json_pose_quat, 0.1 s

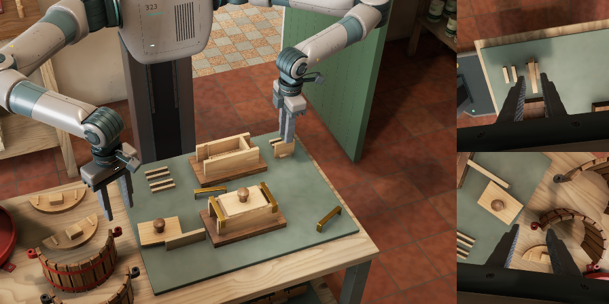R 679 -313 180, 0 0 -100, 39 -92 0, 50. L 492 233 97, 0 0 -100, 100 -1 0, 28. Base. Camera 1673 -408 1247, -69 26 -68, 36 93 0
{"right": {"position": [0.679, -0.313, 0.180], "rotation": [0.002, -0.980, -0.200, -0.002], "gripper": 0.050}, "left": {"position": [0.492, 0.233, 0.097], "rotation": [0.001, 0.710, 0.704, -0.001], "gripper": 0.028}, "base": [0.000, 0.000, 0.000]}

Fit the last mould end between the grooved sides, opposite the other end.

{"right": {"position": [0.680, -0.313, 0.180]}, "left": {"position": [0.493, 0.232, 0.070], "rotation": [0.000, 0.712, 0.702, 0.002]}}
